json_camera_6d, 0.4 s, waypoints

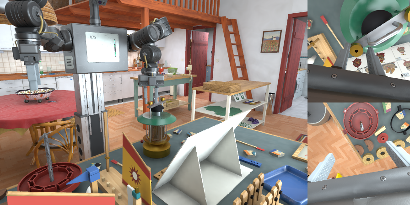R -383 -61 621, 0 97 24, 45 21 -87, 110. L -13 -7 883, 0 97 24, 98 -5 18, 35. Base. Camera 490, 0 -97 -24
{"right": {"position": [-0.383, -0.061, 0.621], "rotation": [0.895, -0.107, 0.432, 0.445, 0.211, -0.870], "gripper": 0.110}, "left": {"position": [-0.013, -0.007, 0.883], "rotation": [-0.182, -0.232, 0.955, 0.983, -0.045, 0.177], "gripper": 0.035}, "base": [0.000, 0.000, 0.000]}

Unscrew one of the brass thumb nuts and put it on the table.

{"right": {"position": [-0.381, -0.061, 0.621], "rotation": [0.896, -0.105, 0.432, 0.445, 0.212, -0.870], "gripper": 0.110}, "left": {"position": [-0.011, -0.037, 0.875], "rotation": [0.687, -0.170, 0.707, 0.727, 0.167, -0.666], "gripper": 0.035}, "base": [0.000, 0.000, 0.000]}
